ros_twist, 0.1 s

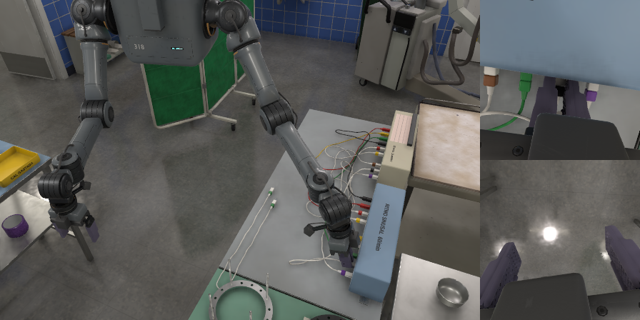R 585 -148 101, 0 0 -100, 0 -100 0, 94. L 511 663 53, 8 30 -95, 97 -25 0, 11. Base. Camera 1197 501 996, -75 -16 -65, -19 98 -3

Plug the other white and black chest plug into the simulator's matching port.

right_twist: {linear: {x: 0.000, y: 0.000, z: 0.000}, angular: {x: 0.00, y: 0.00, z: 0.00}}
right_gripper: {position: 0.094}
left_twist: {linear: {x: 0.000, y: 0.000, z: 0.000}, angular: {x: 0.00, y: 0.00, z: 0.00}}
left_gripper: {position: 0.026}
cmd_vel: {linear: {x: -0.002, y: -0.003}, angular: {z: 0.00}}
